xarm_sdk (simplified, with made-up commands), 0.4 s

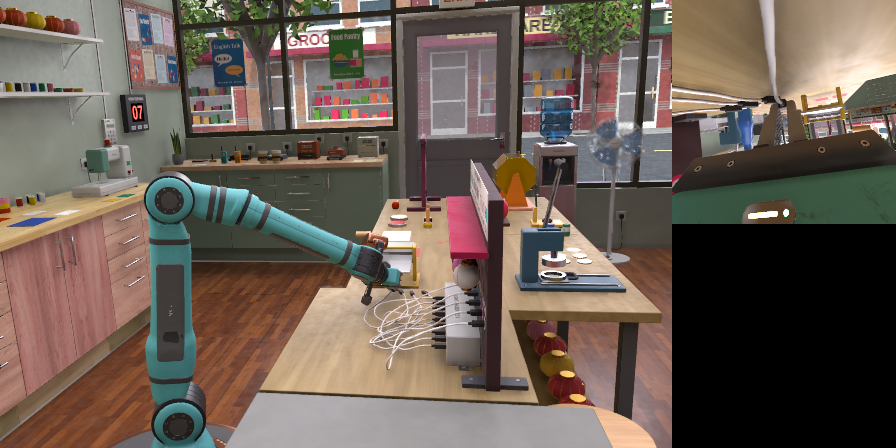R 595 411 29, 22 79 -57, -97 24 -4, 10. Camera 837 -1277 611, -23 95 -22, 97 23 -4
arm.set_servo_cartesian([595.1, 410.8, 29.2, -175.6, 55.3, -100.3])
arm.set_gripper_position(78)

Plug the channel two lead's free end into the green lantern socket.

arm.set_servo_cartesian([601.7, 390.6, 76.7, -149.1, 54.3, -88.1])
arm.set_gripper_position(1)
